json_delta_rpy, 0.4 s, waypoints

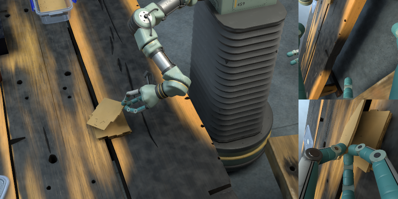R 388 -647 111, -33 -78 -53, 20 49 -85, 1, tips 0 -12 147, 6 4 146, -5 4 146. L 496 19 214, -13 -86 -49, -82 37 -44, 142, tips 0 82 147, 71 -41 147, -71 -41 147. Camera 1746 -970 1482, -69 21 -69, 30 95 -1

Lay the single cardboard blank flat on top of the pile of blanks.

{"right": {"position": {"x": 7.8, "y": 19.3, "z": -50.7}, "rotation": {"roll": -3.0, "pitch": 0.9, "yaw": -0.1}, "grip": 0.00, "thumb": {"thumb_x": 0.0, "thumb_y": 9.0, "thumb_z": -4.4}, "index": {"index_x": -9.8, "index_y": -5.7, "index_z": -6.0}, "middle": {"middle_x": 9.6, "middle_y": -5.7, "middle_z": -6.0}}, "left": {"position": {"x": 0.0, "y": -0.1, "z": 0.1}, "rotation": {"roll": -0.1, "pitch": -0.1, "yaw": 0.0}}}
